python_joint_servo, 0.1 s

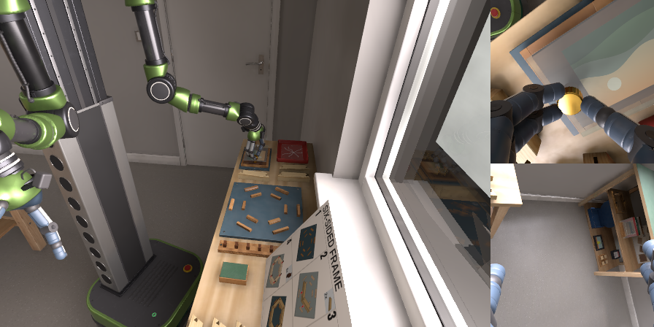R joints 52 -17 135 22 -109 23, 347 -473 347, 53 -50 -68, 8 -77 63, 126, tips 0 -75 146, 12 74 147, -12 74 147. L joints 30 -4 79 -33 -48 -125, 393 453 60, -1 -1 -100, 35 94 -1, 15, tips 0 17 145, 12 -15 146, -12 -16 146. Torso joints 822. Base. Camera 806 -595 722, -34 77 -53, 91 41 0
right.servo_j([0.906, -0.292, 2.360, 0.377, -1.903, 0.395])
right.gripper.move(0.126)
right.move_thumb(0.000, -0.075, 0.146)
right.move_index(0.012, 0.074, 0.147)
right.move_middle(-0.012, 0.074, 0.147)
left.servo_j([0.527, -0.065, 1.381, -0.570, -0.838, -2.175])
left.gripper.move(0.015)
left.move_thumb(0.000, 0.017, 0.145)
left.move_index(0.012, -0.015, 0.146)
left.move_middle(-0.012, -0.016, 0.146)
torso.move(0.822)
base.move(0.000, 0.000, 0.000)

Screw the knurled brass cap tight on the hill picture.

left.servo_j([0.595, -0.101, 1.416, -0.266, -0.649, -2.724])
left.gripper.move(0.000)
left.move_thumb(0.000, 0.003, 0.139)
left.move_index(0.012, -0.006, 0.142)
left.move_middle(-0.012, -0.004, 0.142)
